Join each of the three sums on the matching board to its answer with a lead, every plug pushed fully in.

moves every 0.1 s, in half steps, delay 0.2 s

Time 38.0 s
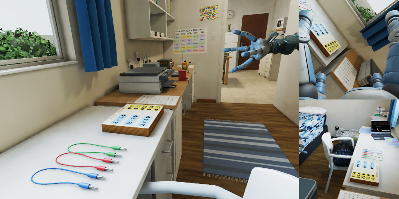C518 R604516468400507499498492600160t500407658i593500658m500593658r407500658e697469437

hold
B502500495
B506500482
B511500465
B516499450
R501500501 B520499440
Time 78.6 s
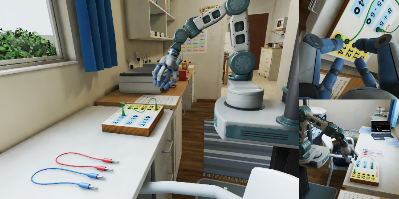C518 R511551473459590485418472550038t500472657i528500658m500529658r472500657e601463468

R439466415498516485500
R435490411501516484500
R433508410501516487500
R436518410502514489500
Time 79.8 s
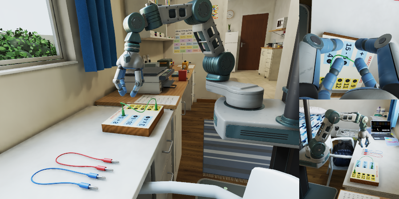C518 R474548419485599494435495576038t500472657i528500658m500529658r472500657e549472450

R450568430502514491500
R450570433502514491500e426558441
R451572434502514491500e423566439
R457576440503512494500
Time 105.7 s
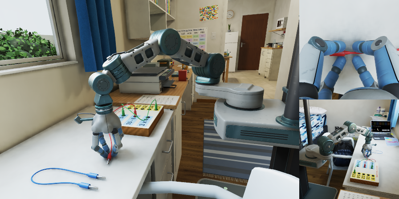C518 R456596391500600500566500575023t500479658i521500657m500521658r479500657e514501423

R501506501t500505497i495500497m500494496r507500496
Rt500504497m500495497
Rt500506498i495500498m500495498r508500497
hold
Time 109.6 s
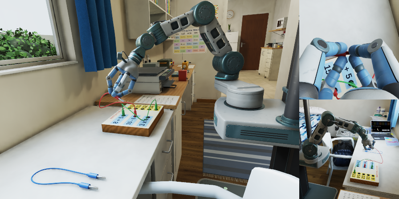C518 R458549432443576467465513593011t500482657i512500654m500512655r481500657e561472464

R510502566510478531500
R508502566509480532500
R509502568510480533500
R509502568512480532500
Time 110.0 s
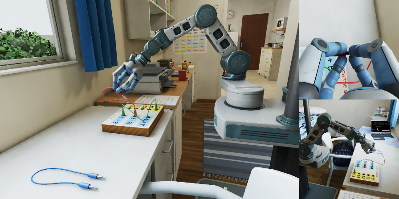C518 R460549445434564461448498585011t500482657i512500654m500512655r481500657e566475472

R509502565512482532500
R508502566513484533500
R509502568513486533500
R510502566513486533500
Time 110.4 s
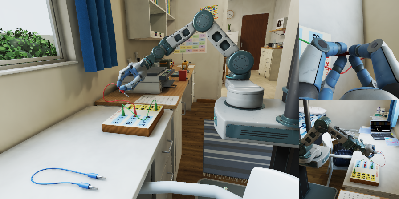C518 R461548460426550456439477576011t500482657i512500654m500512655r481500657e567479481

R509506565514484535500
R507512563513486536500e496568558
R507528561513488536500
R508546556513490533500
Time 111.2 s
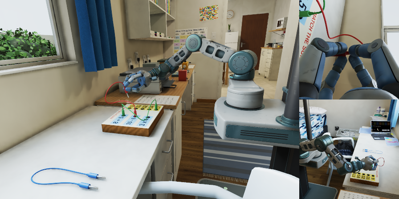C518 R464557486417520448449435556011t500482657i512500654m500512655r481500657e565505504

R500546503
R500534500
R500518500
R501506499500500500500
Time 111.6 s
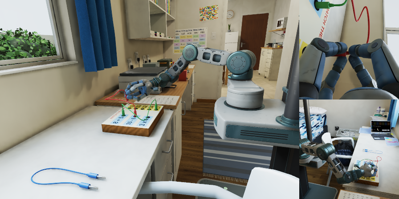C518 R465569488417516447453430554011t500482657i512500654m500512655r481500657e563517508

hold
hold
hold
hold
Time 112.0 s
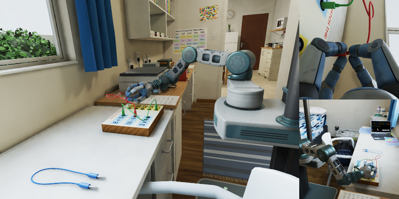C518 R465571488417516447453430554011t500482657i512500654m500512655r481500657e562518509

R499504501
R500510503
R501512501
R503512500
R500512500
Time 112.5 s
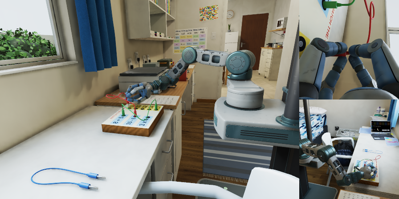C518 R465572488417516447453430554011t500482657i512500654m500512655r481500657e562519509

R500510500
hold
hold
Rt500502498i503500500m500502500r504500497
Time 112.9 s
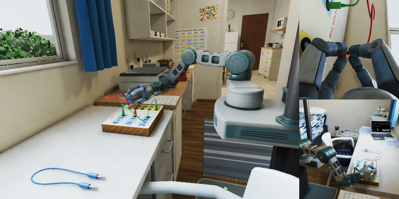C518 R465574488417516447453430554011t500482657i512500654m500512655r481500657e562521509

R499502501t500495500i510500502m500511502r497500499
R497502500t500490500i515500503m500516502r491500500
Rt500490501i513500503r491500501
R499500499503500494500m500508501r493500501
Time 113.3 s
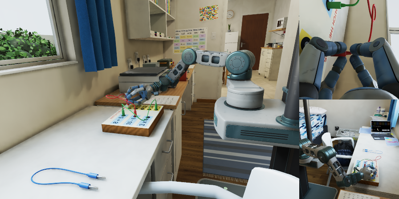C518 R465574488417516447453430554020t500479657i518500655m500517656r479500657e562521509

R500498500509500487500t500498500e505468488
R499498499517500472500r499500500
R497498497523498459500
R496496496530498452500
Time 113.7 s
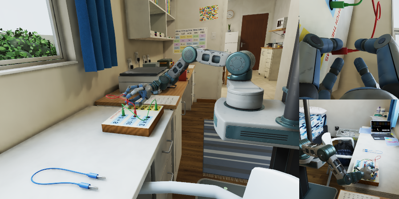C518 R465575488418524448448431551038t500471658i528500658m500528657r471500658e562518508

R496500496533500446500
R494500495534500444500
R493500496534500444500
R490500496531500447500
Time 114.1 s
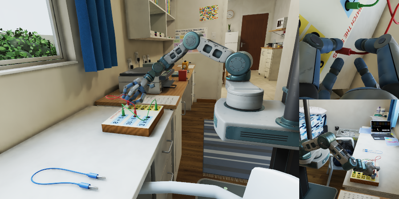C518 R465576488437566459422447535038t500471657i528500658m500528657r471500658e560496497

R491500495529502453500
R493502496522500463500
R496500496514500478500
R497502500507500490500
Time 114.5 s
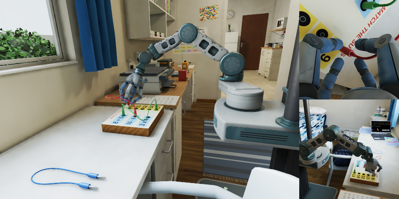C518 R464577487460588473409467527038t500471657i528500658m500528657r471500658e553490489

hold
R500500500501500499500
hold
hold
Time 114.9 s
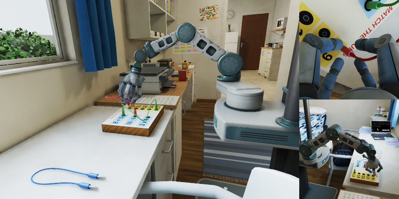C518 R464577488467592477407473526038t500471657i528500658m500528657r471500658e549490487

R501500499504500501500t500506500i494500500m500495500r506500500
R503500497507500501500t500512500i488500500m500489500r512500500
R503500497510500501500t500512500i487500500m500489500r512500500
R503500497510500501500t500506500i498500499m500494500r506500500
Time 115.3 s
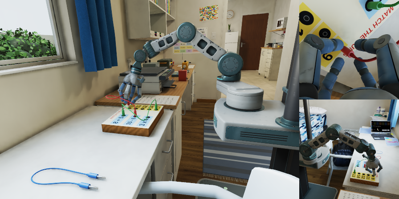C518 R464577487467592480407472525028t500477658i523500658m500524657r476500658e549489485

R501500499506500500500t500505498i492500496m500492497r508500496
R500502497t500511494i482500491m500484492r517500491
Rt500516491i474500486m500476486r524500486
R500502500
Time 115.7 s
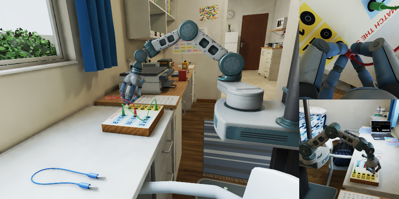C518 R464577487466593484407471523013t500484657i516500656m500516656r484500656e550488483

R503500503495500506500
R505500507486500512500
R508502510482500514500
R506502508484500512500
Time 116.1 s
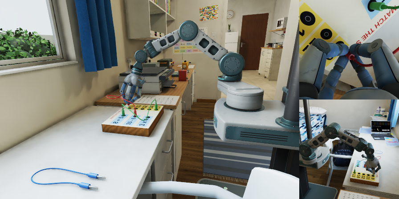C518 R465577487464592482408469524010t500486656i514500656m500514656r486500656e551488484

R503506506489498509500
R501512501
R500520500
R500524500
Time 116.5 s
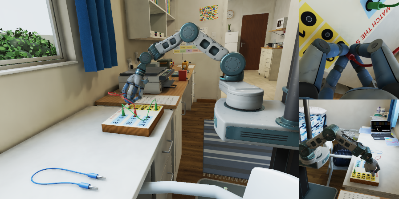C518 R466578489458587473410465527010t500486656i514500656m500514656r486500656e554490489

R500528500
R500526500
R500528500
R499530499
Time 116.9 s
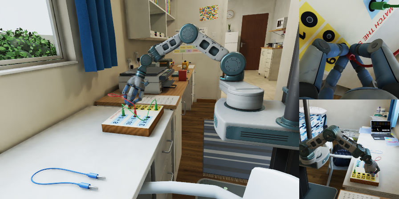C518 R466581489457586473411464527010t500486656i514500656m500514656r486500656e553491490

R499522499
hold
hold
R500510500t500510495i483500490m500484491r516500491
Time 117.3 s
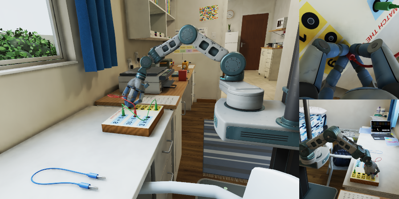C518 R466583489457586473410464527010t500486655i514500656m500514656r486500656e552492490

R500508500t500503499i495500498m500495498r505500498
R500506500t500499500i501500500m500501500r499500500
R500504500t500497500i503500500m500503500r497500500
R506490503t500495500i506500500m500505500r494500500
R515470508501502499500t500487501i512500500m500512500r487500501
R529442518t500489501
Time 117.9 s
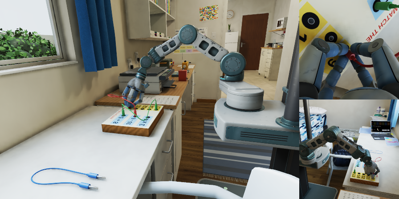C518 R466583489458587473410465527015t500483656i517500657m500517656r484500656e553492490

R538418521500502497500m500507501
R534404510498506496500t500498501r497500501e549460490
R525398487498508493500
R506402460499512489500
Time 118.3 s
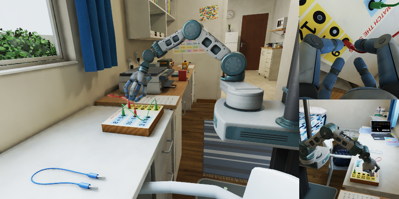C518 R471572492458587474410465528037t500472657i528500657m500527657r472500657e559486489

R491410438499514486500
R481418423498516485500
R477426418498518485500
R474442409501518484500
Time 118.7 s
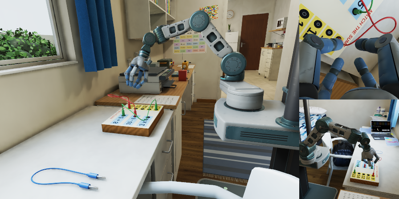C518 R474551485462590477411471536038t500471658i529500657m500528658r471500658e565477483

R472460399501518484500
R472484394499520486500
R471502392501520487500e459506452
R471512392502518489500e454510450
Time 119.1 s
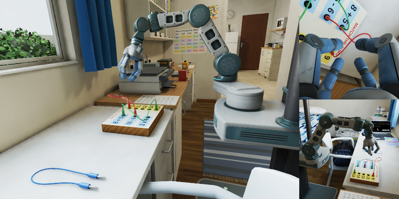C518 R469539466469593481414481548038t500471658i529500657m500528658r471500658e559473474

R471518392502518489500e451512447
R471520392502518489500
R473520392502516489500
R472518394502518489500
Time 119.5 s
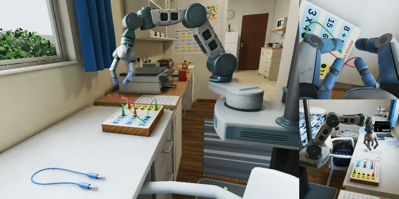C518 R463541443476596486421489560038t500471658i529500657m500528658r471500658e550474463

R472522394502518489500
R472530394502518489500
R472536397501518490500
R472546402502518491500e440540429
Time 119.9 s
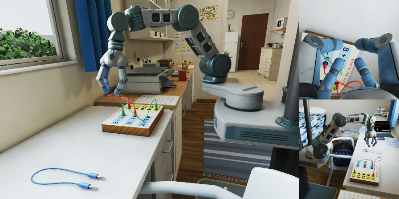C518 R458545420484598490429495570038t500471658i529500657m500528658r471500658e537478449

R476554408505518491500
R476562411505516491500
R477566412504516493500
R477568415504516493500
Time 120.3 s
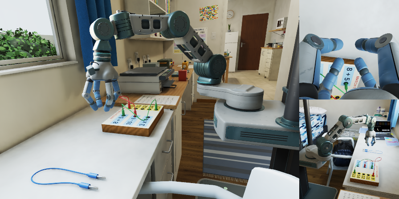C518 R452555398491599494439499579038t500471658i529500657m500528658r471500658e523486434

R477566415504516493500
R479570422504516493500
R483574436503512494500
R490562464500508497500e479546470
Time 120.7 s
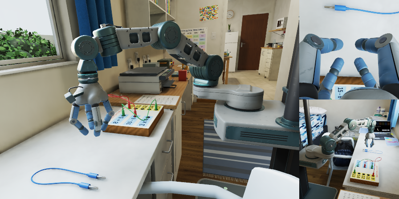C518 R447571377498600499450500587038t500471658i529500657m500528658r471500658e509500412

R497544489
R500522503
hold
hold
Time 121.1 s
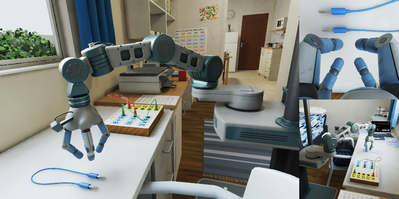C518 R446583371501600500455500589038t500471658i529500657m500528658r471500658e506506408

hold
hold
hold
R498506496t500505500i496500500m500495500r505500500
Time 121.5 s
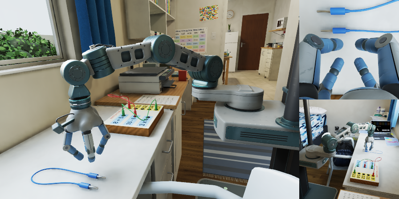C518 R445583371500600500455501589038t500471658i529500657m500528658r471500658e506506408

R495516488
R492528474
R490538467t500503499i497500499m500496499r504500499
R492544474t500501500i498500500m500499500r501500500
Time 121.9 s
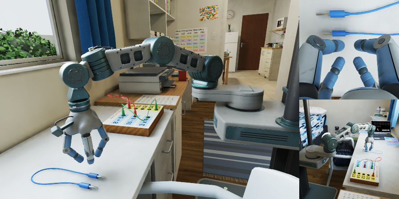C518 R445586369500600500455501589030t500476658i526500657m500525658r475500658e505508407

R493542483
R495532493t500499500
R499520499t500505500i496500501m500495500r505500500
R503510500
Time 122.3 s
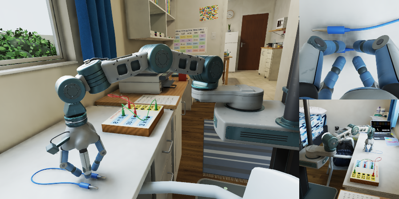C518 R443595364501600500455501589027t500477657i524500657m500523657r477500657e503514401

Rt500505500i495500500m500495500r505500500
R503504500t500501499i498500499m500499499r502500499
R500506500t500504498i495500497m500496498r506500497
Rt500505497i495500497m500495497r507500496
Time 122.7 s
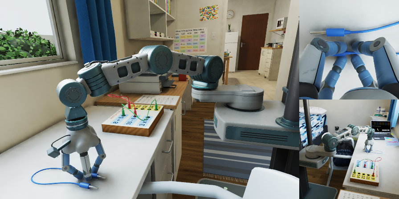C518 R443596364500600500455501589018t500480658i519500657m500518657r480500658e503515402

Rr507500497
R499504501t500504498
hold
hold
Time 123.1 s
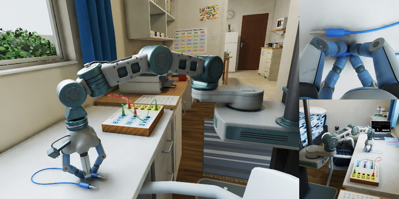C518 R443596364500600500455501589014t500481657i515500655m500514655r481500657e503515401

R499502501
R499496501
R500488500
R500474500
R500466500
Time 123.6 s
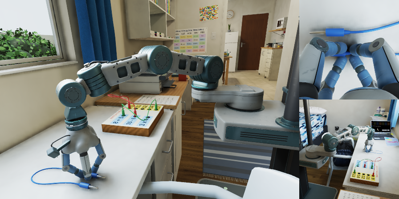C518 R443596364501600500455501589013t500481657i514500655m500513655r481500657e503515401

R500470500
R500480500
R500490500
hold
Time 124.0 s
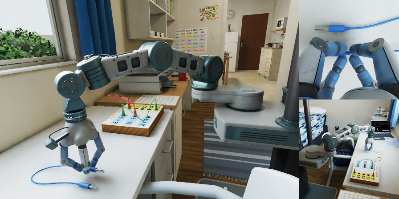C518 R443590364500600500455501589013t500481657i514500655m500513654r481500657e503512402

R500498500
hold
R500498500i499500500m500499500r507500497
R500490500499498504500t500505498i498500499m500498499
R503478503496496510500r508500496
R515464519495492517500
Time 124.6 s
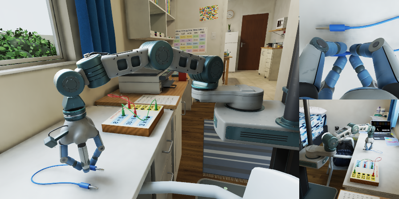C518 R443589364500600500455500589013t500481657i514500654m500513654r481500657e504510402

R527456538494488524500
R538452556492486530500
R544454564490484532500
R547458567492482533500
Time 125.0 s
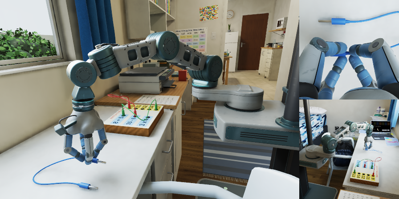C518 R446582368488599496450498586012t500481657i513500654m500512654r481500657e512502410

R550462567492482533500
R550466570493484531500
R549470571495486533500
R549474571495486533500
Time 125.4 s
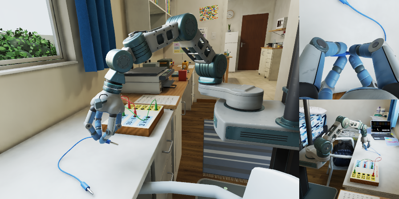C518 R454573382465593486441489580012t500481657i513500654m500512654r481500657e533487429

R550478573496484534500
R551482575499486534500
R551484575499488534500
R551488575498488536500
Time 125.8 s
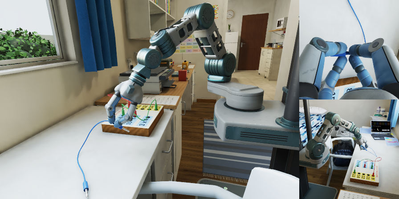C518 R464567397444580477436477574012t500481657i513500654m500512654r481500657e553477444

R552490577499488537500
R551492578500490535500
R549494580500490535500
R548498581502490537500
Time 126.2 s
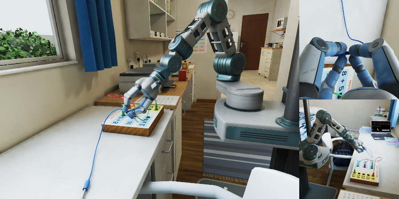C518 R477563416426560470439458567012t500481657i513500654m500512654r481500657e572471455

R548500581502492537500
R545500578500494535500e485546570
R539496579499494534500e496574585
R538496575500494533500e509594589
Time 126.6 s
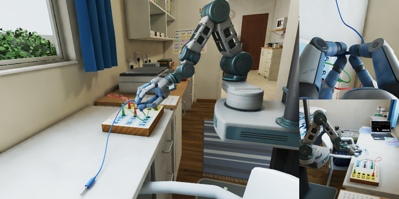C518 R486562431416542466447444563012t500481657i513500654m500512654r481500657e574472463

R532506566502494531500e521606578
R524522546500494524500e516600557
R514538523498496514500
R505544507r507500497
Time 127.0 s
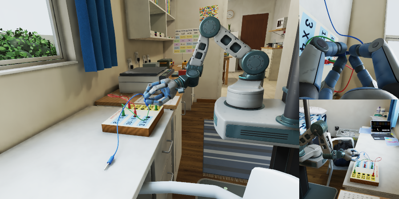C518 R494562446409522464459432562012t500481657i513500654m500512654r481500657e575488478

R501538501
R500522500
R500510500
hold
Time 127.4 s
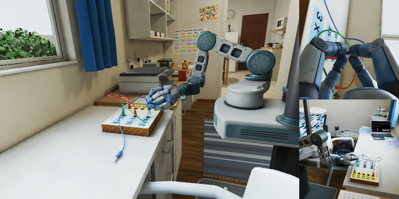C518 R496570449409516463463431561012t500481657i513500654m500512654r481500657e574503484

hold
hold
R493502502
R486504504
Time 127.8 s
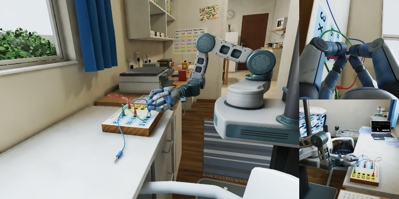C518 R496571449409516463463431562012t500481657i513500654m500512654r481500657e574503484

R478504507501500501500
R475502507
R472502507
R472500507
